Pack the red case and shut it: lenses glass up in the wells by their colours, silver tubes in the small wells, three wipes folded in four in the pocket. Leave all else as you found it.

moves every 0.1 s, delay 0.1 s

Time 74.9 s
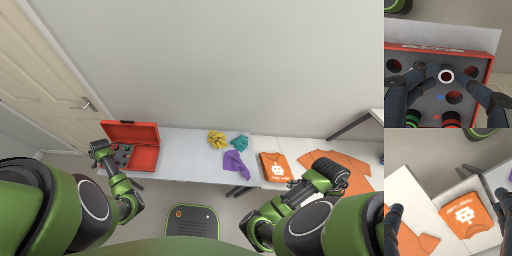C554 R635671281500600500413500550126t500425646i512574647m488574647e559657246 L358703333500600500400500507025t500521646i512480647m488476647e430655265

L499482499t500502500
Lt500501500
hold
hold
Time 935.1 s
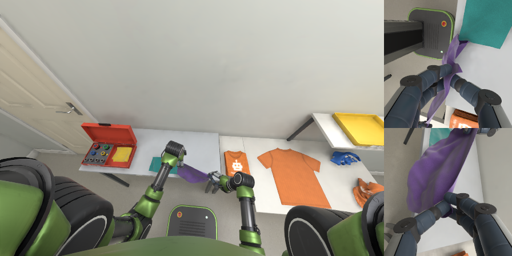C554 R530709310439557555497430571000t500495644i512503647m488502647e552653207 L484704326508596473506527596000t500504645i512497648m488495647e445658245

R503503521 L501498517
R503504520 L501500517501500500500
R504505520 L502501518
R504505519 L502502518502499499500
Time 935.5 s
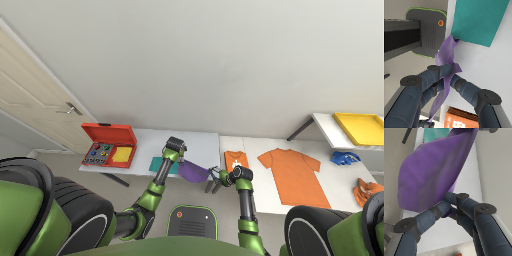C554 R531710317439557554497430571000t500495644i512503647m488502647e553655215 L484704332508596474505526596000t500504645i512497648m488495647e447658251

R504505520 L502502518
R504505519 L501503517
R504505519 L502503517
R504505520 L502504517501500500500
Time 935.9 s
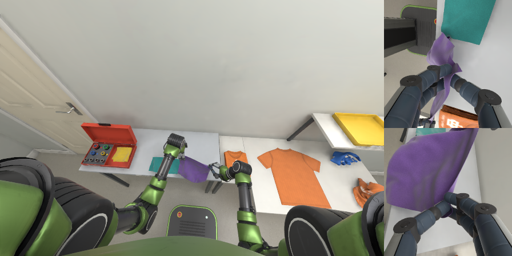C554 R532712325439557554497430571000t500495644i512503647m488502647e554657222 L485705339509596475505525597000t500504645i512497648m488495647e449658256

R504506519 L502505518502500500500
R504507519 L502506518
R504507519 L502506517
R504508519 L502507517501499499500
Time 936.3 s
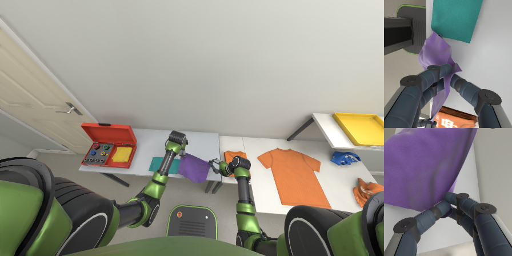C554 R533715332439557554497430571000t500495644i512503647m488502647e555658230 L486708346508597476505524597000t500504645i512497648m488495647e451657261

R504508518 L502508517502499499500
R504509518 L502510517
R504510517 L503511517
R505510517 L503511517501499500500
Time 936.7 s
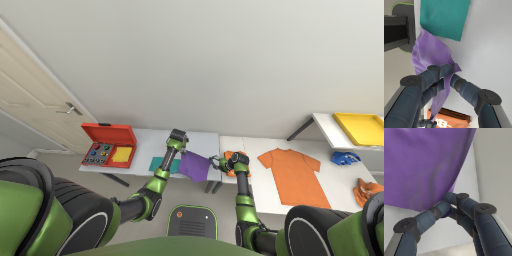C554 R535718339439557554497430571000t500495644i512503647m488502647e556658237 L487711352509597477504522597000t500504645i512497648m488495647e453656266

R505510517 L503512517501499500500
R505510517 L502512517
R504511517 L502512516502500500500
R504511517 L502512516
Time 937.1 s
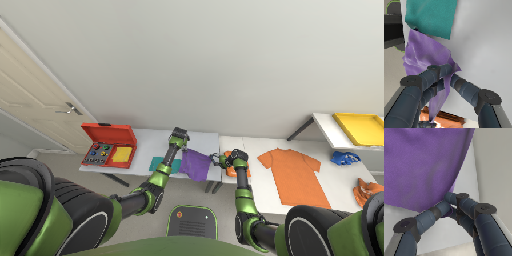C554 R536722346439557554497430571000t500495644i512503647m488502647e557658245 L488716358509597478503522598000t500504645i512497648m488495647e454655271

R504511517 L503512516502499499500
R505510517 L503513516
R505511517 L502514515
R504511516 L502514515502500500500
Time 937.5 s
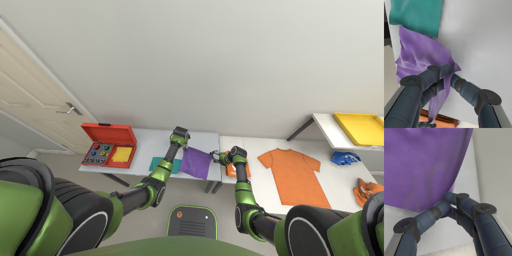C554 R538726353439557554497430571000t500495644i512503647m488502647e558657253 L490721364510597479503520598000t500504645i512497648m488495647e456653277

R504511515 L502515514
R504511514 L502515513502500500500
R504511513 L502516512
R504511514 L502516512502500499500
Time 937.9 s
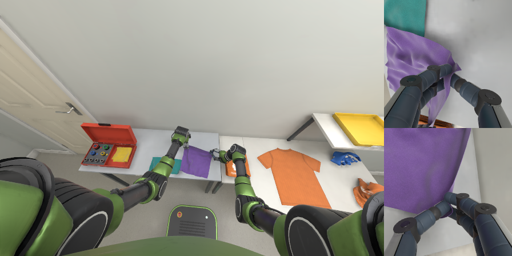C554 R539730358439557554497430571000t500495644i512503647m488502647e559656258 L491726369510598481503519598000t500504645i512497648m488495647e457651281

R504511514 L502517512
R504511514 L502516511502500499500
R503509512 L502515511
R503507510 L501513509502499500500
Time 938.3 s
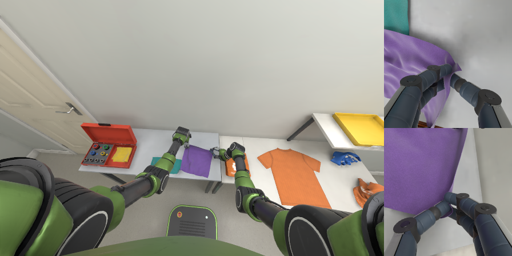C554 R540734364439557554497430571000t500495644i512503647m488502647e561653268 L492733374511598482503517598000t500504645i512497648m488495647e459648288

R502506507 L501509507
R502504505 L500506503
hold
L499501499
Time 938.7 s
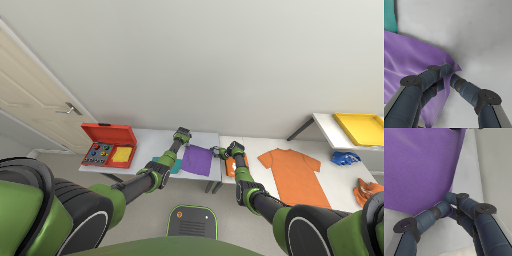C554 R541736366439557554497430571000t500495644i512503647m488502647e562651272 L492736376511598484503516599000t500504645i512497648m488495647e460646291

hold
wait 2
R500497497 L500497498
R500494495 L500494496501499500500
R500490491 L500491494502498500500
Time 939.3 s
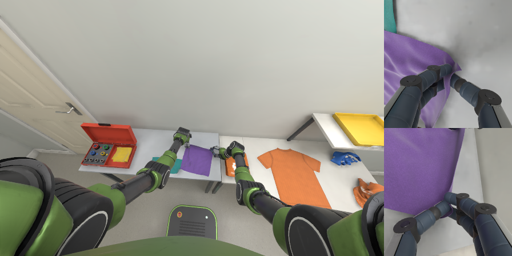C554 R541736366439558554497430571000t500495644i512503647m488502647e562652271 L492735376511598484502516599000t500504645i512497648m488495647e460646290

R499488489 L500488492502498500500
R499485486 L500485491503497500500
R499484485 L500485489503497500500
R499484484 L499485487503497500500
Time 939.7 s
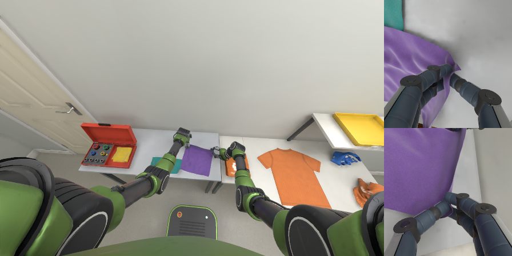C554 R540732362439558554497430571000t500495644i512503647m488502647e561654264 L492731373511599487499513599000t500504645i512497648m488495647e459650283

R498485483 L498486486503497499500
R497487482 L498487484505498499500
R496488481 L497488482507499498500
R496489480 L496489480508499498500
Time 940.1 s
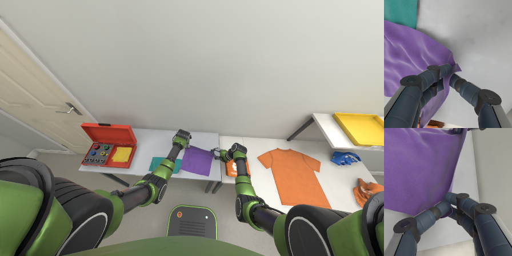C554 R540727356439558554497430571000t500495644i512503647m488502647e559656256 L492726369512599493496508600000t500504644i512497648m488495647e456654274

R495490480 L495491479509500498500
R495492479 L494493478509500498500
R495494479 L494494478509500498500
R495497479 L494496478509500497500
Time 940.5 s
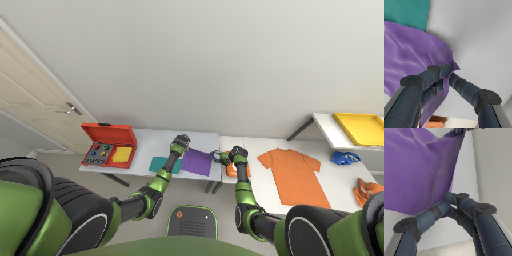C554 R538724349439558554497430571000t500495644i512503647m488502647e558658248 L490723362515599504496497600000t500504644i512497648m488495647e451657260

R495499479500501500500 L495499478510500497500
R495502479500502501500 L494502478510500497500
R495504479 L495505478511500497500
R495506480500502501500 L495507479511500497500
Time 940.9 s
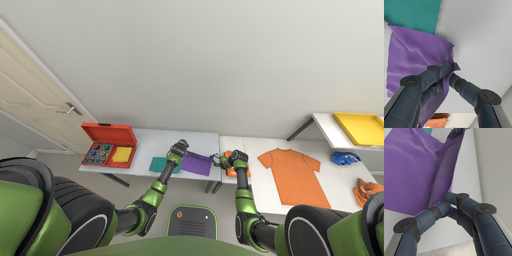C554 R536724342440557555499430571000t500495644i512503647m488502647e557658240 L489723355518597516496485599000t500503644i512497648m488495647e446658248

R496508481499502500500 L495509480511500498500
R496509481499502500500 L495510481511500497500
R496510482499502500500 L495511482511500497500
R496511482500502501500 L495511482511500497500
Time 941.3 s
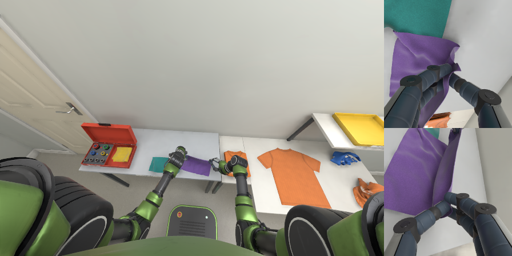C554 R535726337441558556500430572000t500495644i512503647m488502647e556658236 L487726349520594527495473596000t500503644i512497648m488495647e443658240

R496511483500503501500 L495512482511500498500
R496512484499503501500 L495512483511500498500
R497512485499503501500 L496513484510500497500
R497512486499502501500 L496513485510500497500
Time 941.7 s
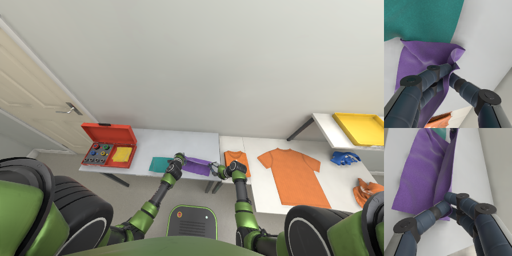C554 R533731330442557558504431572000t500495644i512503647m488502647e555658230 L486731343523588541494459591000t500503644i512497648m488495647e438656231

R498512486499503501500 L497513486510500497500
R497513487 L497513486510500497500
R497513487499503500500 L497513486510500497500
R498513487499503501500 L498512487509500498500
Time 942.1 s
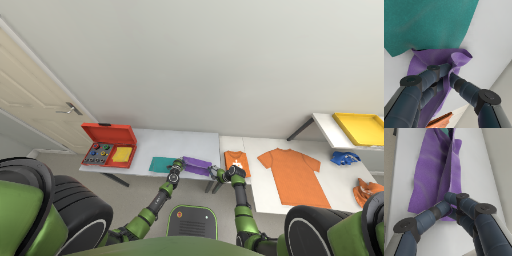C554 R532736326443557559507432573000t500495644i512503647m488502647e555657227 L484736338526582551492449586000t500503644i512497648m488495647e436656228

R498512489499504501500 L498511489507501498500
R499509492 L499509492506501498500
R499507494500502500500 L499507494
hold
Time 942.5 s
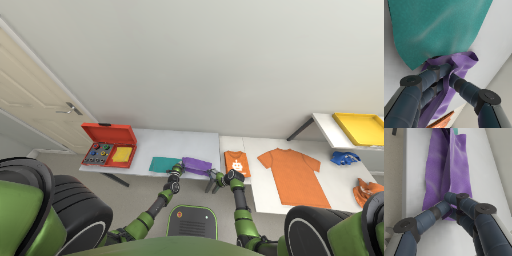C554 R532740323445557560510433573000t500495644i512503647m488502647e555657225 L484740335528577558492442581000t500503644i512497648m488495647e435655228

L500501498501500500500
hold
hold
hold
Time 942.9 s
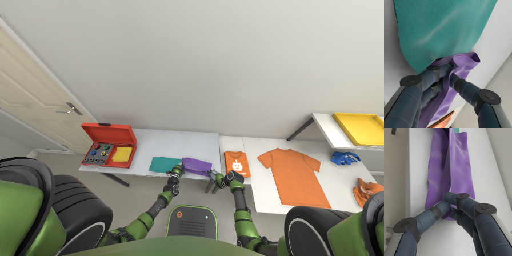C554 R531741322445557561511433573000t500495644i512503647m488502647e555657225 L484741334528576558492441580000t500503644i512497648m488495647e435655229

R500501497 L499500498
R500501496 L499500497
R499501496
hold
R500500498
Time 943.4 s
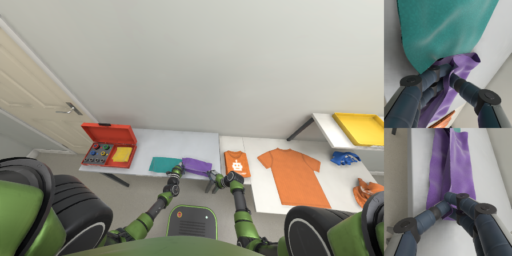C554 R531741321445557561511433573000t500495644i512503647m488502647e555657224 L484741333528576558492441580000t500503644i512497648m488495647e435655228

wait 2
Rt500519489m500483490 Lt500481489m500519490
Rt500512493i500489493m500490493 Lt500489493i500512492m500512493
Rt500498499i500503498m500504498 Lt500503499i500498497m500499498
Rt500488501i500512499m500514500 Lt500513501i500488498m500490499
Rt500486502i500513500m500515500 Lt500516502i500487499m500489499
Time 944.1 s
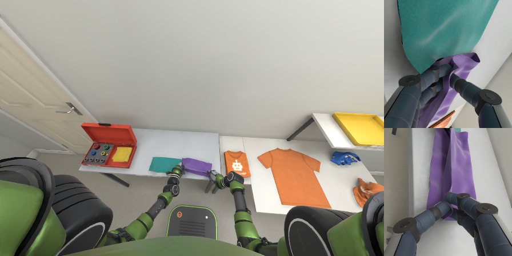C554 R531741321445557561511433573000t500495644i512504647m488503646e555657224 L484741333528576558492441580000t500503643i512496647m488494647e435655228

Rt500488502i500512500m500512500 Lt500514502i500488500m500490500
Rt500495500i500505500m500505500 Lt500506501i500494501m500495501
Rt500499500i500501500 Lt500501501i500499501m500499501
Lt500499500
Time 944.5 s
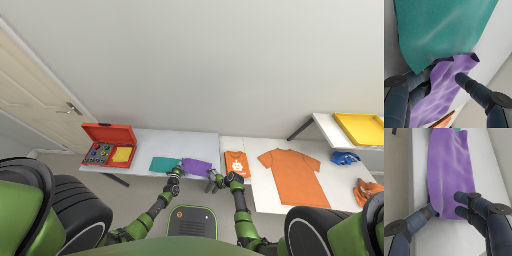C554 R531741321445557561511433573018t500482645i512517646m488517646e555657224 L484741333528576558492441580017t500518645i512484647m488483647e435655228

Lm500501500
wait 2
R500499497 L499500496
R501498494 L498499493
R501497489 L497498489
R502496485 L497497486
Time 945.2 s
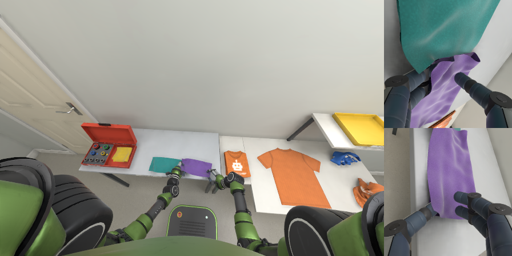C554 R532741319445557561511433573018t500482645i512517646m488517646e554657222 L483741331528576558492441580017t500518645i512484647m488483647e434655227

R502493483500500499500 L497495483500499500500
R502490483500499498500 L496492483499498500500
R501486486500498496500 L497487486498497500500
R501483489500496495500 L498484489497496500500
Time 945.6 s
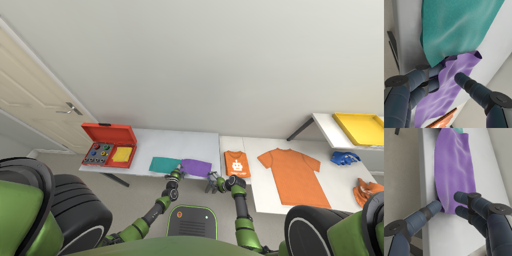C554 R532737313446559560508433573018t500482645i512517646m488517646e553655216 L482738326527577558490442581017t500518645i512484647m488483647e429653223

R500480493501495494500 L499482493496495500500
R500480496501495493500 L499481495496494500500
R500482499501495492500 L499482498496493500500
R500485501500494491500 L499485499495492499500
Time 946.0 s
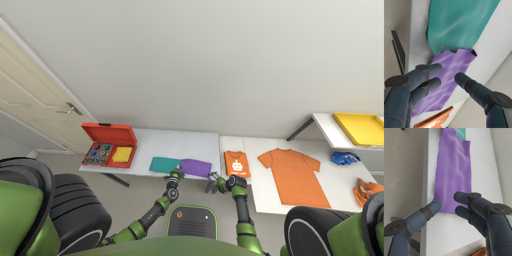C554 R532731312447562558499432573018t500482645i512517646m488517646e553654213 L481732324524579557485445582017t500518645i512484647m488483647e426652222

R501487504501493490500 L499488501494491499500
R501489506501493489500 L500489502493491500500
R501489508501493489500 L500489503493490500500
R500490508500493489500 L499490503493490500500
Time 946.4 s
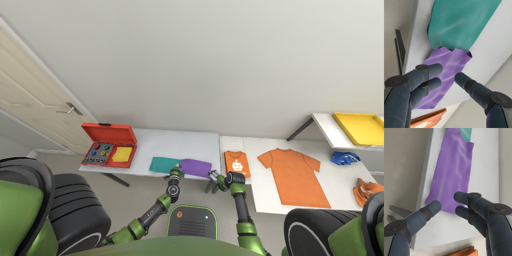C554 R533727313451569553483432572018t500482645i512517646m488517646e556655213 L481727325518583552474453584017t500518645i512484647m488483647e424652223

R501490508500493489500 L499490504494490500500
R501491508500493489500 L499490504494491500500
R501490508501492489500 L500489504494491499500
R500490508501492489500 L500490504493490499500
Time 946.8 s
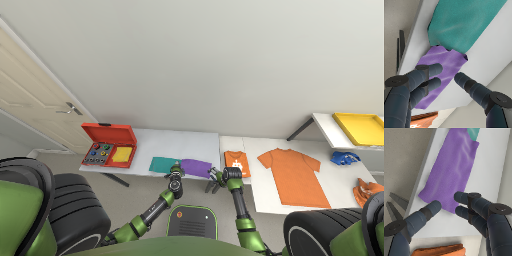C554 R533724316456575550469435570018t500482645i512517646m488517646e558655215 L480724326513587548465459584017t500518645i512484647m488483647e425653224

R500490507501493489500 L499490504493490500500
R500490508500493489500 L499490504493490500500
R501490508500493489500 L499489504494491500500
R500490508500493489500 L499489503494491500500
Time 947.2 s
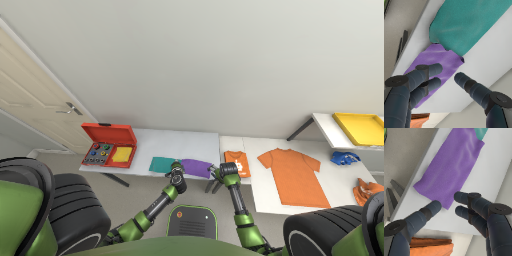C554 R534720319463581546452441565018t500482645i512517646m488517646e559656220 L480720328507591541453467582017t500518645i512484647m488483647e428654228

R500490508501493489500 L499489504494491500500
R500490508501493489500 L499490504493490499500
R501491506501493490500 L499491504494491499500
R501492506500494491500 L499492503495492500500
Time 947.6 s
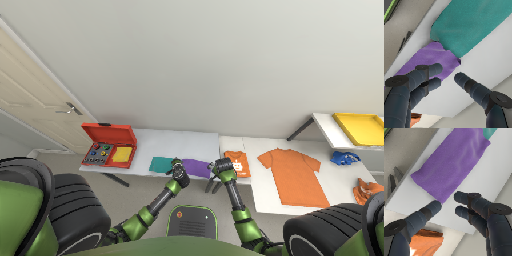C554 R534717322470584544441447560018t500482645i512517646m488517646e560657223 L480717329504593535445473579017t500518645i512484647m488483647e431655230

R500495504500496493500 L500493502496494500500
R500496502500497495500 L500495501497496500500
hold
R500498500
